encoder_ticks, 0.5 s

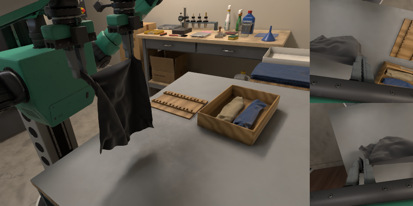R joints 125 41 -83 113 -53 106 -94, 412 -153 347, 0 -1 -100, 11 99 -1, 10. L joints 136 24 -97 103 133 -92 71, 435 37 349, 0 -1 -100, 11 99 -1, 2. Torso joints 501. Base. Camera 830 -488 514, -45 76 -48, 87 48 -6
3473,2509,1107,3331,1451,3255,974,10,3591,2322,939,3216,3561,996,2854,2,501,0,0,2048

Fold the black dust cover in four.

3473,2509,1107,3331,1451,3255,974,6,3591,2322,939,3216,3561,995,2853,1,501,0,0,2048
